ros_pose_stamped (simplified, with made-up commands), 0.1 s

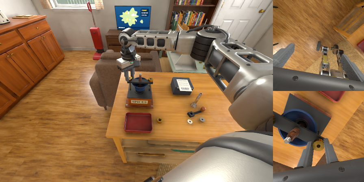R 536 -207 187, 0 0 -100, -23 97 0, 26. L 417 288 426, 0 0 -100, 0 -100 0, 110. Base. Head -27 46. Camera 112 -36 549, 62 -31 -72, -45 -89 0
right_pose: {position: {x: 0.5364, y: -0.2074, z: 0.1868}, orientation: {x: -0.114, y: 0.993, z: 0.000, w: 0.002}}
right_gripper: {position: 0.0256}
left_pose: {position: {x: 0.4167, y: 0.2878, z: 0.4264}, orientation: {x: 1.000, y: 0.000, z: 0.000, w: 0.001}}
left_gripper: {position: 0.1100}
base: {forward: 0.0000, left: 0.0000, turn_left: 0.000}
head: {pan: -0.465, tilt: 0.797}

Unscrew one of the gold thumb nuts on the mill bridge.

right_pose: {position: {x: 0.5365, y: -0.2071, z: 0.1866}, orientation: {x: -0.123, y: 0.992, z: 0.000, w: 0.002}}
right_gripper: {position: 0.0208}
left_pose: {position: {x: 0.4168, y: 0.2879, z: 0.4264}, orientation: {x: 1.000, y: 0.000, z: 0.000, w: 0.001}}
base: {forward: -0.0002, left: 0.0000, turn_left: 0.000}
